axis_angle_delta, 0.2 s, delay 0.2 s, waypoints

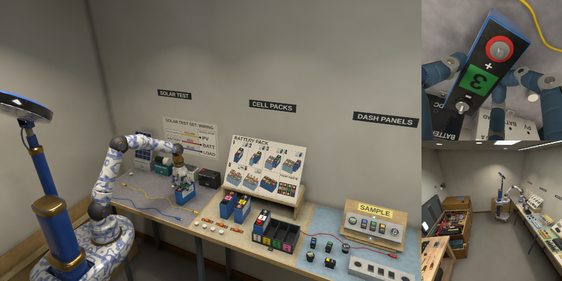R 498 -194 94, 0 -2 -100, 16 99 -2, 33, tips 0 -39 146, 8 15 140, -8 15 140. Base. Camera -690 -1102 1114, 78 45 -44, 48 -88 -6

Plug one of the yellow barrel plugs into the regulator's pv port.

position: -0.2 0.2 -1.0; rotation: 0.94 0.22 0.26 1.4; gripper: 3.6; thumb: 0.0 -0.1 0.0; index: 0.3 0.0 0.1; middle: -0.3 0.0 0.1
base: 0.0 0.1 0.0
